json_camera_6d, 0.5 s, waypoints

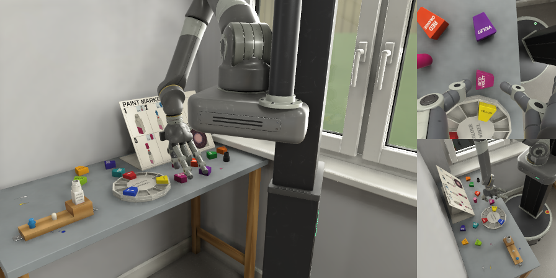R -102 105 1218, 11 95 30, 53 20 -82, 55, tips 0 -41 176, 30 124 157, 0 38 178, -30 124 157. Camera 541, 1 -95 -31
{"arm": {"position": [-0.102, 0.105, 1.218], "rotation": [0.841, -0.247, 0.482, 0.531, 0.198, -0.824], "gripper": 0.055, "thumb": [0.000, -0.041, 0.176], "index": [0.030, 0.124, 0.157], "middle": [0.000, 0.038, 0.178], "ring": [-0.030, 0.124, 0.157]}}

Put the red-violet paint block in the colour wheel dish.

{"arm": {"position": [-0.102, 0.130, 1.226], "rotation": [0.841, -0.247, 0.482, 0.531, 0.199, -0.824], "gripper": 0.040, "thumb": [0.000, -0.033, 0.175], "index": [0.030, 0.123, 0.159], "middle": [0.000, 0.026, 0.176], "ring": [-0.030, 0.123, 0.159]}}
